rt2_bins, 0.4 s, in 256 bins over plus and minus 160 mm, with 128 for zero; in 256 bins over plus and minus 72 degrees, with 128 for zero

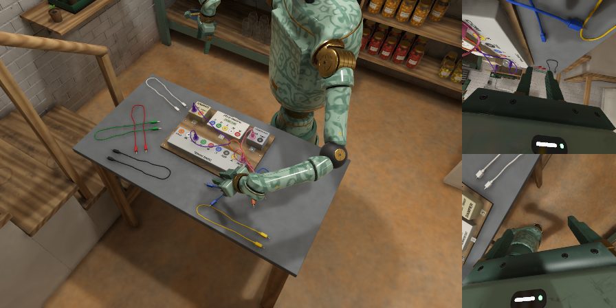R 386 -312 198, 21 -1 -98, -1 -100 1, 110. L 527 364 115, 40 -69 -61, 86 50 0, 27. Base. Camera 705 1003 1195, -19 -55 -81, -94 33 0

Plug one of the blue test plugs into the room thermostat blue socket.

0 128 128 128 128 128 128 0 130 122 83 126 126 130 185 128 128 128
